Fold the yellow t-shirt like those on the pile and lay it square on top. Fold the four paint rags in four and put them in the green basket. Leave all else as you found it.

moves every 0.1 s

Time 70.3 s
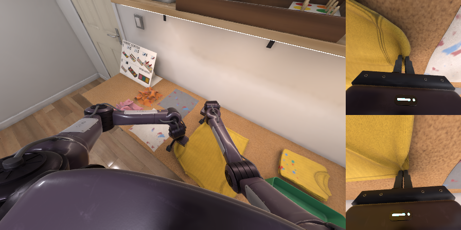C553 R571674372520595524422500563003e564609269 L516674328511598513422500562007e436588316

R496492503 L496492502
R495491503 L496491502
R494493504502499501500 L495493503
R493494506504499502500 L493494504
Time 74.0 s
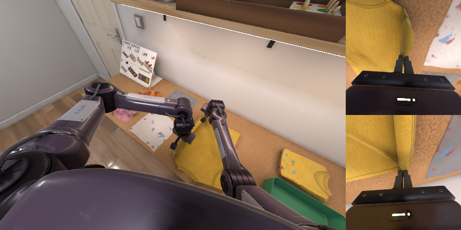C553 R566666376504591541421478558003e560612263 L523653323511598514422500562004e444570326

R506499494502499503500 L515498488501500501500e524488505
R506499494502499504500 L515501487e527490503
R507499494502500504500 L515503487501500502500e528491502
R508501493502500503500 L515505487502500502500e527496500
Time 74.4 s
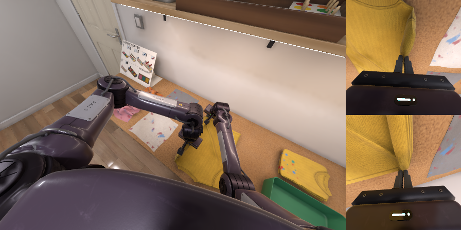C553 R569666373499590543422472556003e559614260 L530655317509598515422497563004e455565327

R508501493502499503500 L515507487502500502500
R507501494502499503500 L514509488502500502500
R507502494502499503500 L513509489502499502500
R507502494502499504500 L512509490
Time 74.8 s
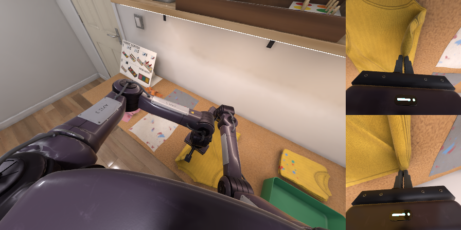C553 R573667371494589546423467554003e557616257 L536659313505598518422493562004e466567325

R506502494502499504500e501501498 L512510490501500502500
R504503494502499503500e504501498 L511512490502500502500
R505504495502500503500e502501499 L511513490502500502500
R505504495502500504500 L510513492502500502500
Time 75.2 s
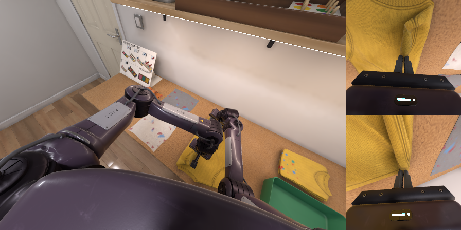C553 R575669369489587548424461553003e557616255 L541664309502598520422489562004e475571322

R503504495502499503500 L507512493
R502503497502499502500 L505510494501500501500
R502502498501500502500e505499502 L504508496
R501501498e508499501 L503506497501500501500
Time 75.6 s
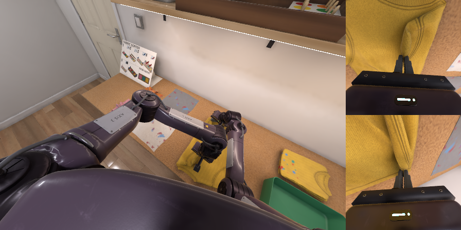C553 R577671368486585550425458551003e557617255 L544669307500598522422487561004e481574319

R500500498501499501500e506499501 L501504498
hold
R500500499500500500500
hold
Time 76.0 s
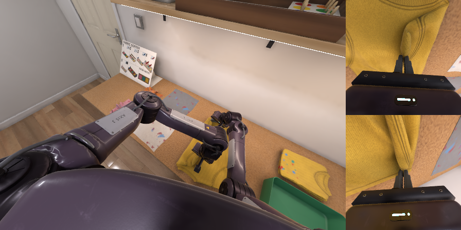C553 R577671368485585550425457551003e558617255 L544670306500598522422486561004e482575318

hold
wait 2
R498498499
R497498500 L498499500
hold
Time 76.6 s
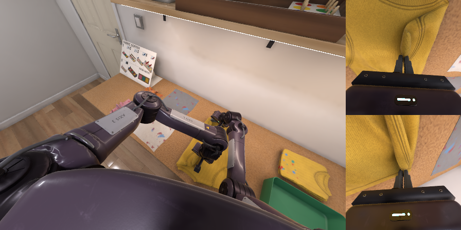C553 R576671368485585550425457551003e558617255 L544670307500598522422486561004e481574318

hold
hold
L498500500
R498500500 L497501501
R496500501 L495502502
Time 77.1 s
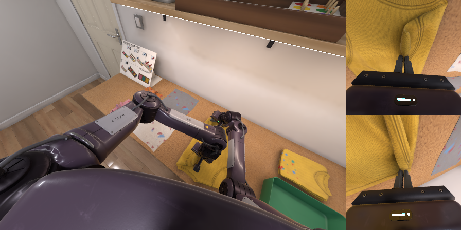C553 R576671368485585550425457551003e558617255 L543670307500598522422486561004e481574318

R496500502 L493502503
R496500502 L494502503
R497500501 L496501502
hold
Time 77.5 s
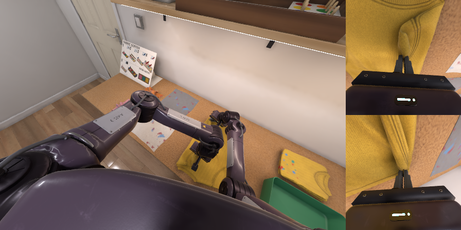C553 R575672369485585550425457551003e558616255 L541671309500598522422486561004e479575319

hold
L499500500
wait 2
L499499499
L499499499500500500509
hold
